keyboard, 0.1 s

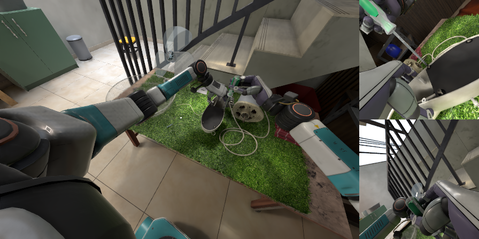R 209 274 407, -92 16 35, 29 -28 91, 10, tips 15 33 121, 20 60 122, 4 56 121, -13 56 119, -27 56 107. L 211 450 486, 23 97 8, -89 18 42, 71, tips 15 -7 122, 21 -96 121, 4 -89 123, -13 -87 119, -28 -88 105. Camera 544, 0 77 64, 100 0 0

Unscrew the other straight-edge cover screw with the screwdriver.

R> d1 r1 e4 j1 x10 L> x15
